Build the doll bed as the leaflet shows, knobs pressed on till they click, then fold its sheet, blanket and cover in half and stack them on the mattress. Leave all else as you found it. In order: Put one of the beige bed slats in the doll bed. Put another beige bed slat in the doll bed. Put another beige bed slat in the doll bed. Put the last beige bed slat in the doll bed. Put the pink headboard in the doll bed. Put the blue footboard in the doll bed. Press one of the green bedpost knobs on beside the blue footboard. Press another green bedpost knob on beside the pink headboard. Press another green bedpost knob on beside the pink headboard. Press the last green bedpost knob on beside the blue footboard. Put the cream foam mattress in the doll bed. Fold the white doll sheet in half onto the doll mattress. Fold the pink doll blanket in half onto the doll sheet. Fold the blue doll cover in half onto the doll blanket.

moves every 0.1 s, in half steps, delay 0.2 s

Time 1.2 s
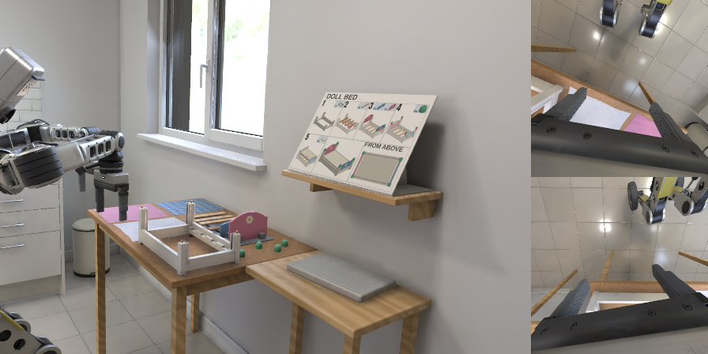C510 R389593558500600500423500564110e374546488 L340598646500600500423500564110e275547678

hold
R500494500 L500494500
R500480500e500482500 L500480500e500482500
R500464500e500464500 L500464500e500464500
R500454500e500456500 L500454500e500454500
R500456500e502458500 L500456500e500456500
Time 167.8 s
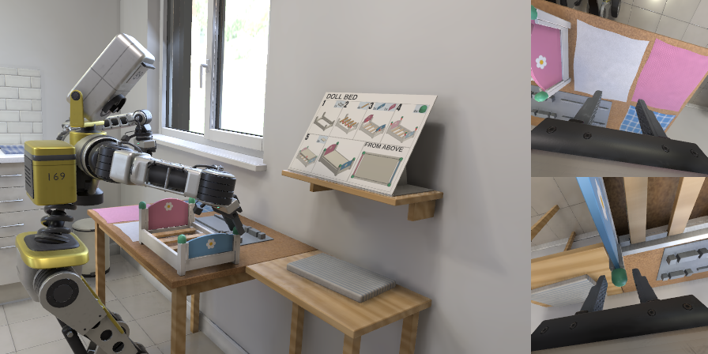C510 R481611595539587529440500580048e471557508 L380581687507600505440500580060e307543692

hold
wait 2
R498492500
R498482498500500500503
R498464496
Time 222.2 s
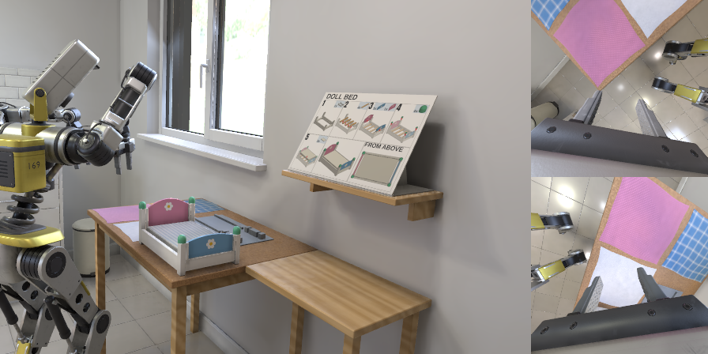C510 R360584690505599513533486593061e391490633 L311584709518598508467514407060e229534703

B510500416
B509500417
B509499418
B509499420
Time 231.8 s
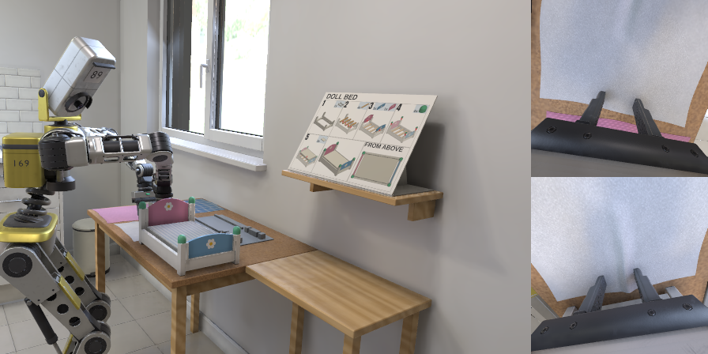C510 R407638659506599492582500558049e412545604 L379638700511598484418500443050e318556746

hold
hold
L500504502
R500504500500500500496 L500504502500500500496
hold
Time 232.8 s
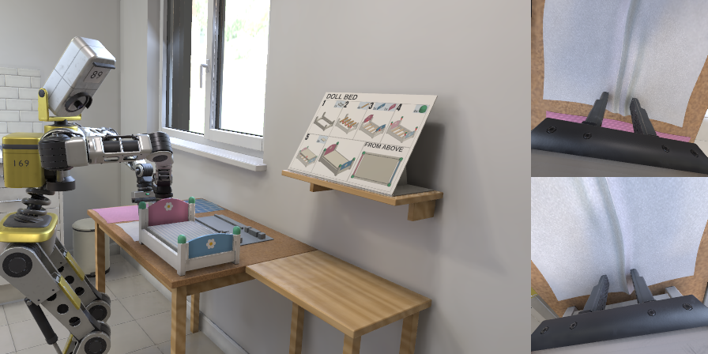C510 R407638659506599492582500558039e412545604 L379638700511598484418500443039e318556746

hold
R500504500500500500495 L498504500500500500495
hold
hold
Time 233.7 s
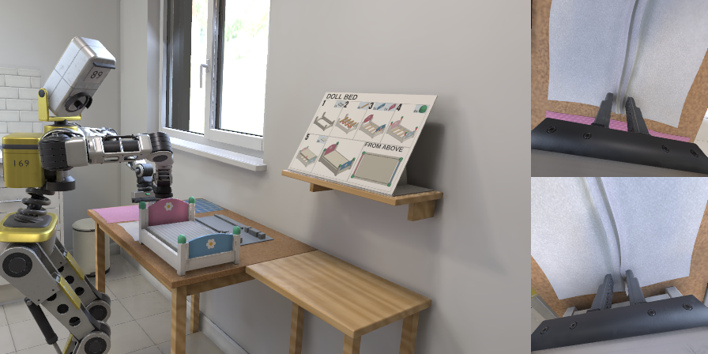C510 R406638660506599492582500558023e412545604 L379638700512598484418500442024e318556746

R500504500500500500495 L500504502500500502495
hold
hold
hold
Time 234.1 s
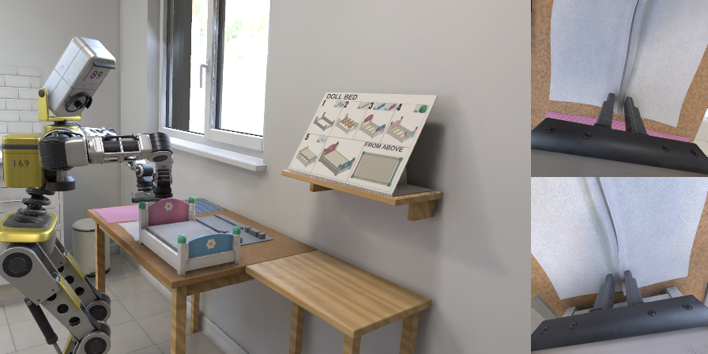C510 R406638659506600492582500558019e412545604 L379638700511598484418500442019e318556746

R502504500498500500494 L500504502500500500494
hold
R500504500
hold
R500504500500500500497 L498504500500500500497
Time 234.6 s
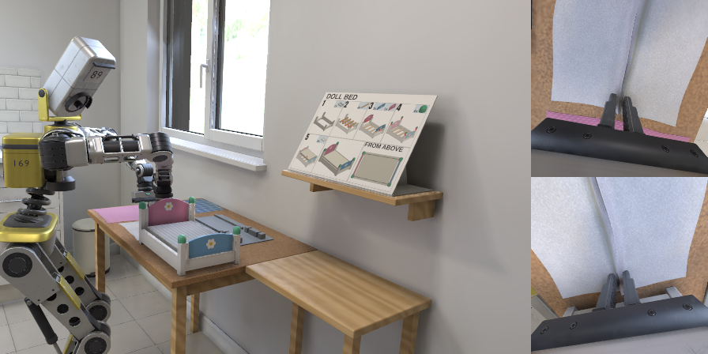C510 R406638660506599491582500558013e412546604 L379638700511598484418500442013e318556746

R500504500500500500497 L498504500500500500505
hold
hold
R498504498500500500496 L500504502500500502505
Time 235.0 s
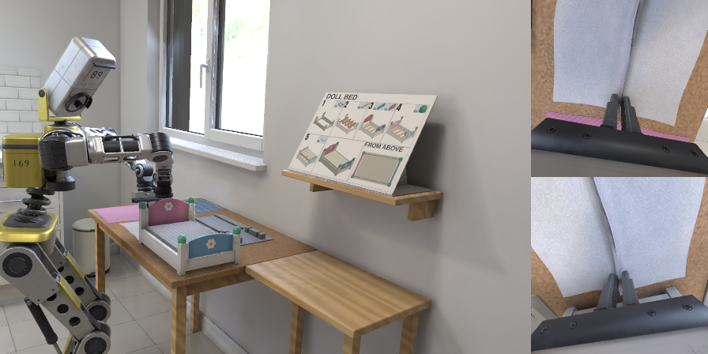C510 R407638660506599491582500558010e412545604 L379638700512598484418500442008e318556746

hold
R498504498
hold
L500504502502500500490
hold
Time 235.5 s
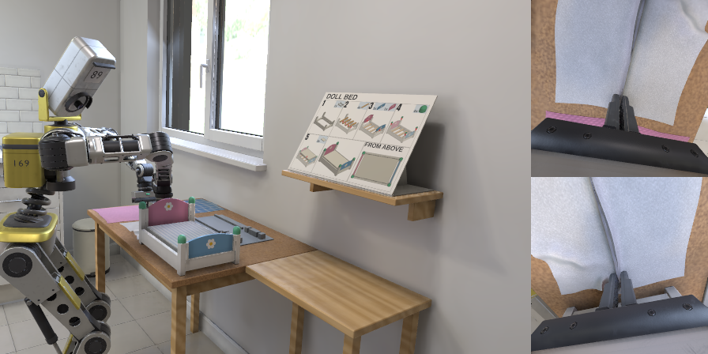C510 R407638660506599492582499558007e412545604 L379638700511598484418500442004e318556746

hold
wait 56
R498500498 L500500500
R498494498 L500494500
R500486498 L500486500
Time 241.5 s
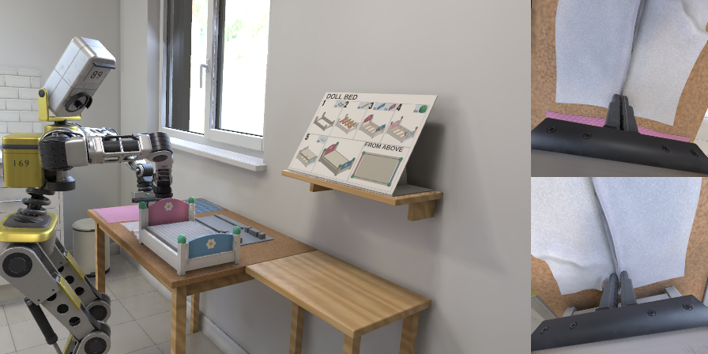C510 R407638660506599492582499558007e412545604 L379638700511598485418500442003e318556746

R500480498500500500490 L500478500
R500476500 L500476500
R500474500 L498474500
R502472500 L500472502e494484502
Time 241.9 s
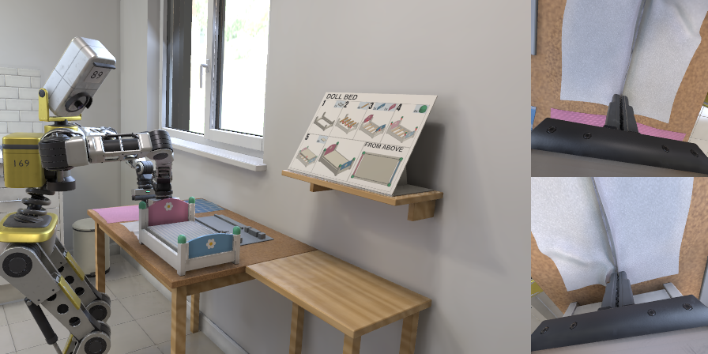C510 R406635659506599492582500558002e412543603 L379635700511598485418500442003e317555746

R502470500 L500472502
R500466500 L500468500
R500464500 L498464500502500500500
R500460500502500498500 L500460500
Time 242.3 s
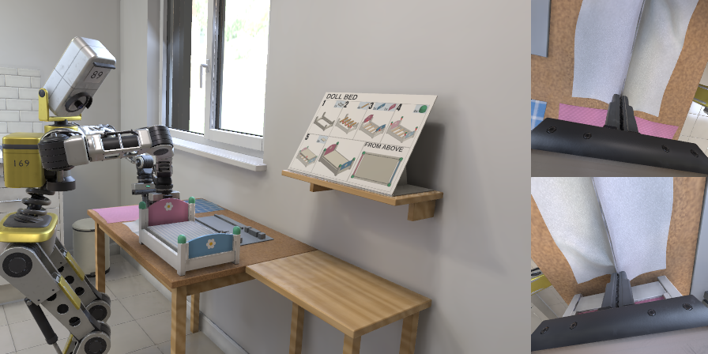C510 R406629660506599492582500558002e413540602 L379629700511598485418500442003e316552746

R500458498 L500458500502500498500
R500456500504500498500 L500458500504500498500
R500458500 L500458500
R500458498502500500500 L500458500504500500500
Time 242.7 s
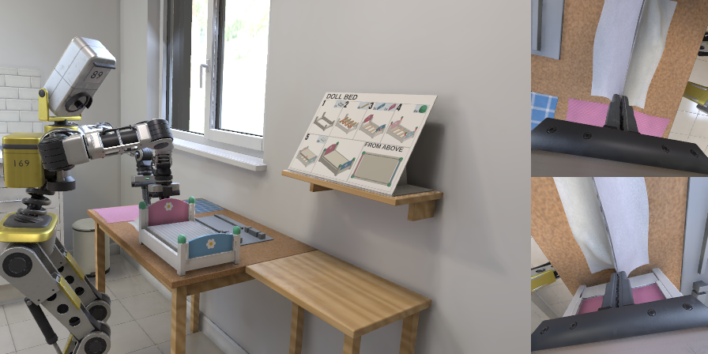C510 R406620660507600493582498558002e413534599 L379620700512598486418502442003e313550746

R500458500502500500500 L500458500
R500462500502500498500 L500460500502500498500
R502464500502500498500 L500466500502500498500
R500470500 L500472500
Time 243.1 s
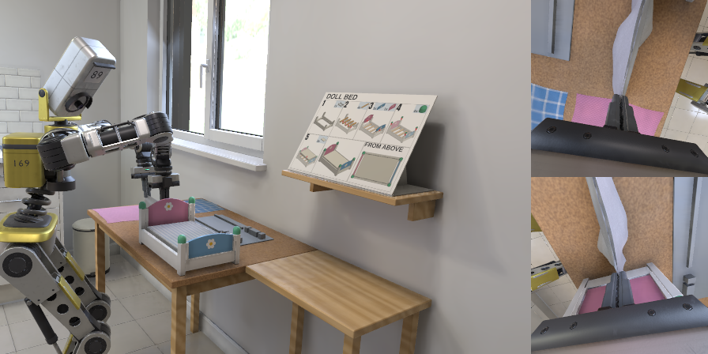C510 R406610659508600496582496558002e413529596 L379610700513599488418504442003e313548747

R500478500502500500500 L500478500502500500500
R500486500 L500484502
R500492500 L500492500
L500498500
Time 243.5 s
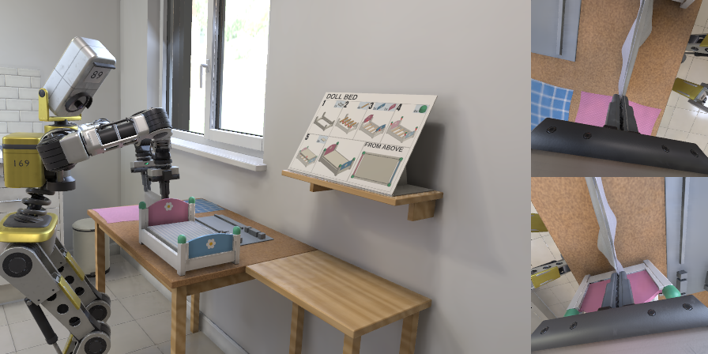C510 R406604660508600497582495558002e412525594 L379604700514599490418505442003e312547746

hold
hold
hold
hold
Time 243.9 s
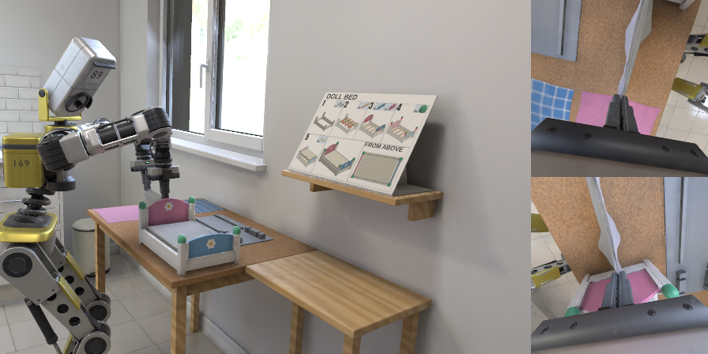C510 R406604660508600497582495558002e412525594 L379604700513599490418505442003e312546746

hold
hold
hold
hold
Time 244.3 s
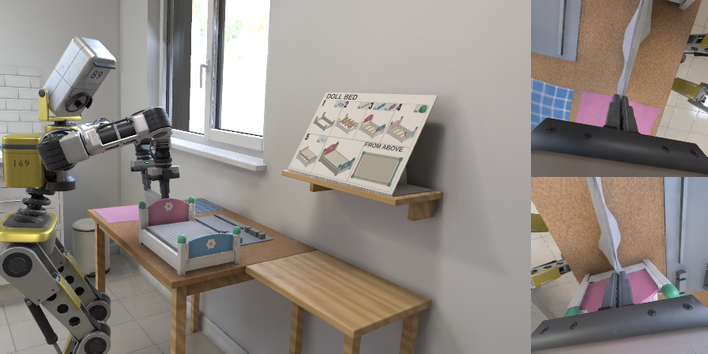C510 R406604660508600497582495558002e412525594 L379604700513599490418505442003e312546746

hold
hold
hold
hold
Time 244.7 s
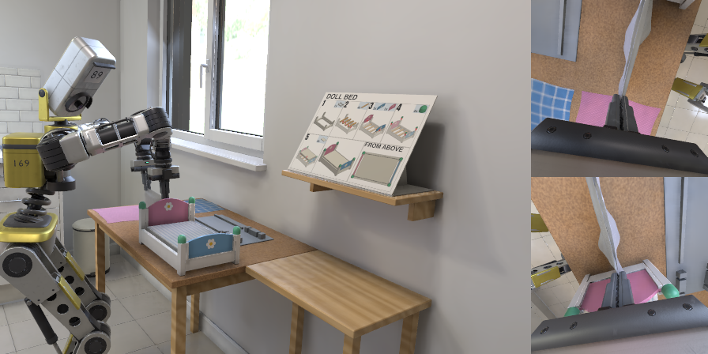C510 R406604660508600497582495558002e412525594 L379604700513599490418505442003e312546746

hold
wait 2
R500494500 L500494500502500500500
R500488500 L500488500
R502478500502500498500 L500478502
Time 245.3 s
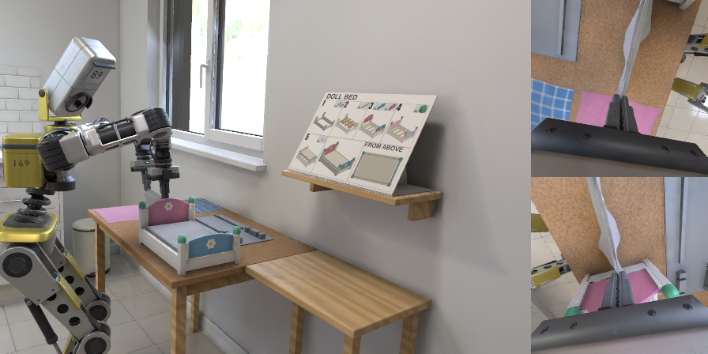C510 R406604660508600497582495558002e412525594 L379604700513599490418505442003e312546746

R502468502504500498500e494476490 L500468502502500498500
R500456502504500498500 L500456502504500498500
R500446502504500498500 L502446502506500498500
R502436502504500498500 L502436502506500498500e506474498
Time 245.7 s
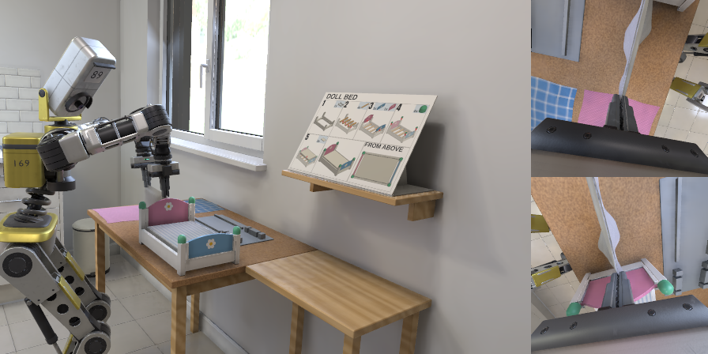C510 R407598660509600499582493557002e411520592 L379598700514599491419507442003e312545746

R502430502506500498500 L502430504506500498500
R502428502506500496500 L502428504506498498500
R502428502506500496500 L502428502506498498500
R502426504506500498500 L500428504506500496500
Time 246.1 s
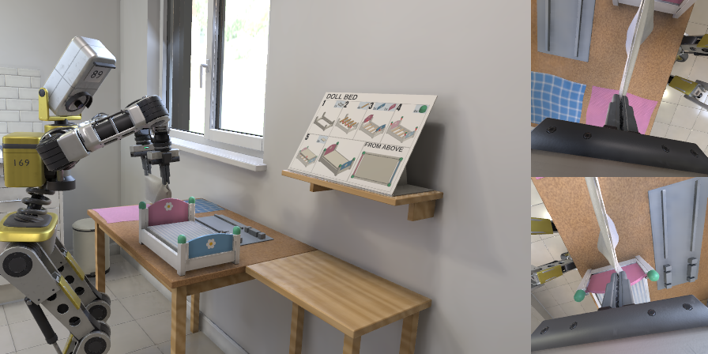C510 R407586660511599503581490557002e410515589 L379586701516599495419510443003e313541746

R504426502506498498500 L502428502506500496500
R508428496504498496500 L508428498506500498500
R516434488506500498500 L516432488508500500500e534458489
R533452473506500500500 L533452473
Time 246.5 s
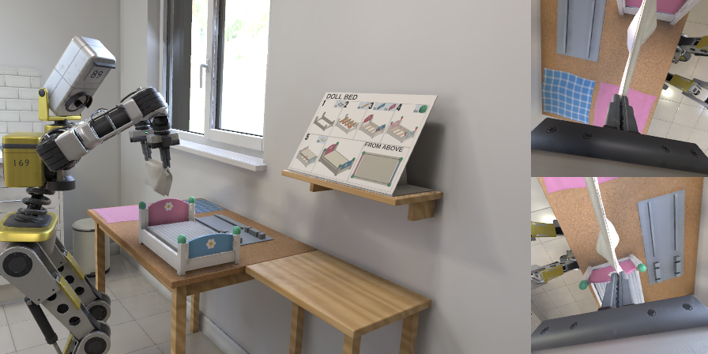C510 R407570661512599507581486557002e408509585 L379570701518598499419515443003e315536745

R549472457504498500500 L547472457506498500500
R559488447504498502500e513506440 L557490447506498502500
R561498443504500502500 L559498445504498502500
R561500443504500502500 L559502443504498502500
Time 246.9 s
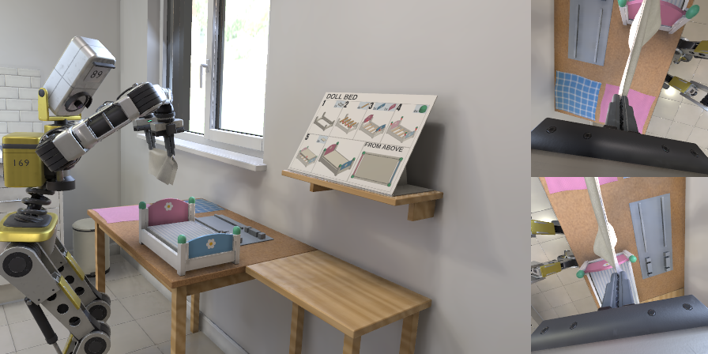C510 R414559655513598511580483557002e408507577 L386559696518598504420517443003e327527741

R559502445502498502500 L559502443504498502500
R561500445502498502500 L559502445504498502500e569476450
R561500443504500502500 L559502445504498502500e563478447
R559500443504500502500 L559502445e561482443
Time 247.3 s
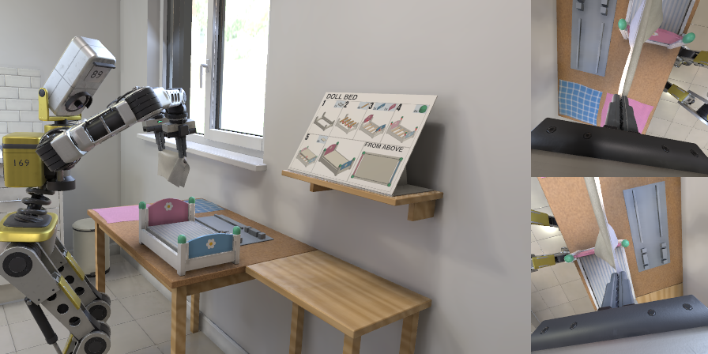C510 R427559643511598514580483558002e411511564 L398558683516599507420517442003e344521732

R559500443 L559502443504500502500
R561500443502498502500 L559502445504498502500
R561500443504498502500 L559502445504498502500
R559500443504500502500 L559504445504498502500
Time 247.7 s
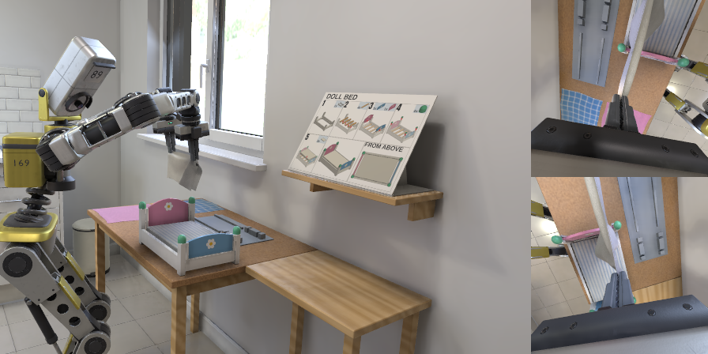C510 R440559631509598517580483558002e412515554 L411558671513599510420517442003e358517720

R559498445504500502500 L559504445506500502500
R559500445e498510482 L559502447
R559502445502498502500e498508486 L559504449504498500500
R553510451504498502500 L553514453504498500500
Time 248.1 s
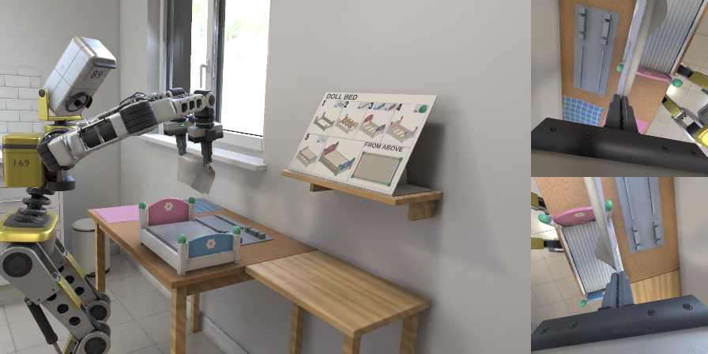C510 R453559619506598520580483558002e413520548 L424559659511599513420517442003e369516704

R545524457 L545526459504498502500
R531536471502500500500 L531540475
R518544484 L518548488502500500500
R506548496 L508550498502500500500
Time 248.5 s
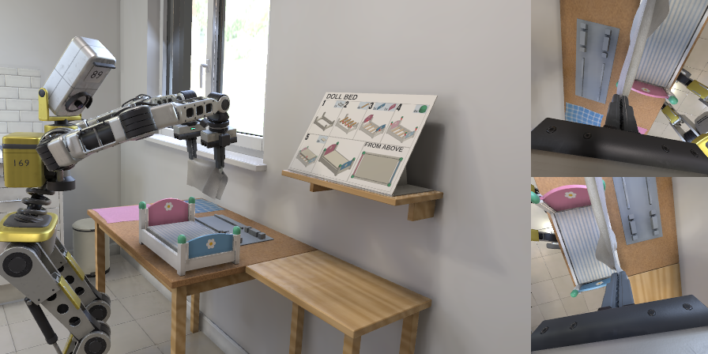C510 R464561609504597523579483558002e413523545 L435561648510598515421517441003e377518687

R502546498500500500500 L502550502
R500544500 L500548504502500500500
R500540502 L500542504
R500534500502500500500 L500536504
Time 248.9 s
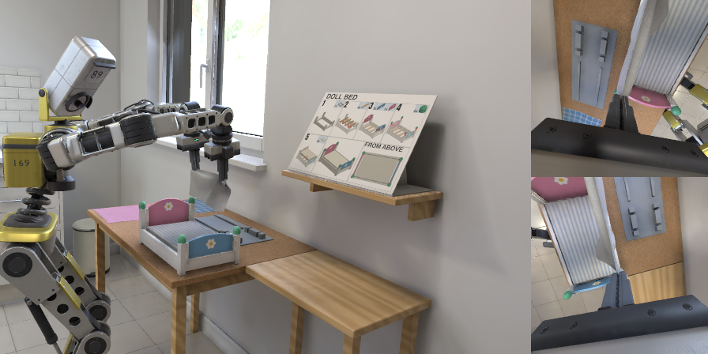C510 R466571607504597523579483558002e414528543 L437571646509598516421517442003e379523685

R500524500 L500528504502500502500
R498516500500500500500 L500520504
R500510500 L500514504
hold
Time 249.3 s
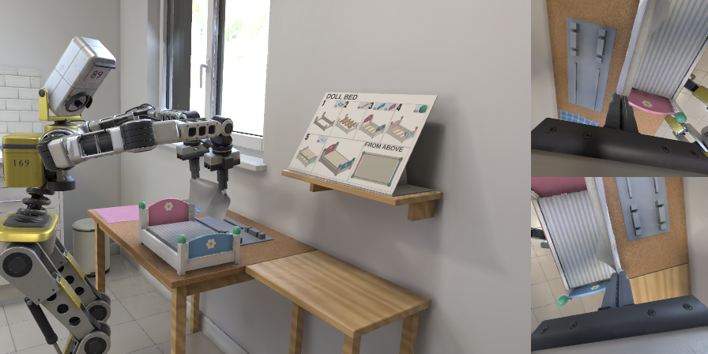C510 R466579607504597524579482558002e415531541 L437578646509598517421517442003e380526686

hold
L498502504
hold
hold
